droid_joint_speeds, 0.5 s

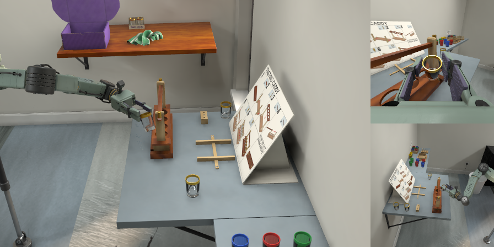R joints 44 104 -115 113 -161 109 124, 830 -128 148, 66 -75 -5, -75 -66 -5, 44. Torso joints 617. Base. Camera 970 -1627 942, 1 87 -49, 100 -3 -2

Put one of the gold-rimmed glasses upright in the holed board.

[-0.08, 0.08, -0.09, -0.03, 0.10, -0.01, 0.10, 0.67, 0.000, 0.000, 0.000, 0.000]
